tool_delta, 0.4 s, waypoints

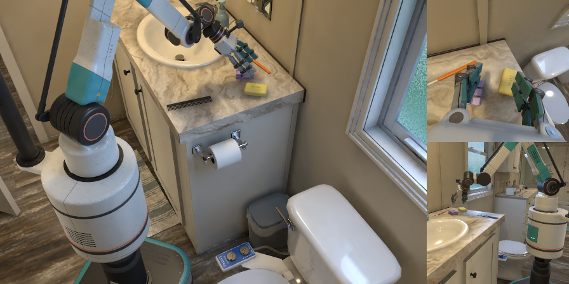R 109 1000 1360, 69 71 -10, -14 1 -99, 73. Camera 1604, -2 72 69, 100 3 0

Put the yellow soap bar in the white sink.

R505547528493499507500
